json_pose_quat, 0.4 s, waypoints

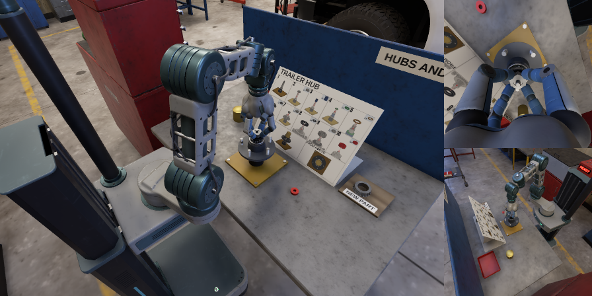R 427 -37 172, 0 0 -100, -24 97 0, 27, tips 0 -23 156, 23 0 157, 0 23 157, -23 0 157. Base. Camera -17 -520 742, 37 61 -70, 81 -58 -8
{"arm": {"position": [0.427, -0.037, 0.172], "rotation": [0.001, 0.122, -0.993, -0.001], "gripper": 0.027, "thumb": [0.000, -0.023, 0.156], "index": [0.023, 0.000, 0.157], "middle": [0.000, 0.023, 0.157], "ring": [-0.023, 0.000, 0.157]}, "base": [0.000, 0.000, 0.000]}

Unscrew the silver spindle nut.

{"arm": {"position": [0.427, -0.036, 0.176], "rotation": [0.001, 0.546, -0.838, 0.001], "gripper": 0.012, "thumb": [0.000, -0.006, 0.148], "index": [-0.005, 0.000, 0.141], "middle": [0.000, -0.004, 0.141], "ring": [0.002, 0.000, 0.142]}}
